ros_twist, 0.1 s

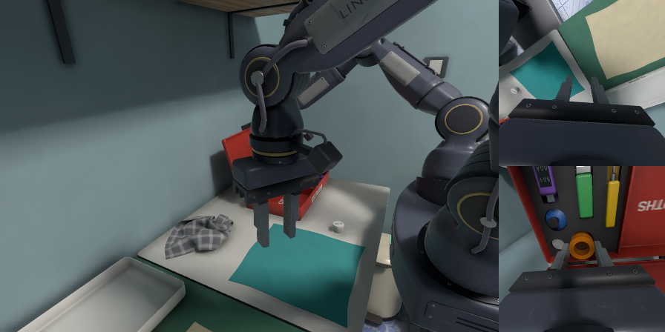R 565 -289 55, 5 0 -100, 0 100 0, 47. L 332 315 211, 0 -1 -100, 57 82 0, 35. Base. Camera 190 631 451, 47 -81 -36, -87 -49 -4

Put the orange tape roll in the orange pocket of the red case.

right_twist: {linear: {x: -0.003, y: -0.002, z: -0.027}, angular: {x: -0.01, y: -0.29, z: -0.01}}
right_gripper: {position: 0.037}
left_twist: {linear: {x: 0.000, y: 0.000, z: 0.000}, angular: {x: 0.00, y: 0.00, z: 0.00}}
left_gripper: {position: 0.035}
cmd_vel: {linear: {x: 0.000, y: 0.000}, angular: {z: 0.00}}
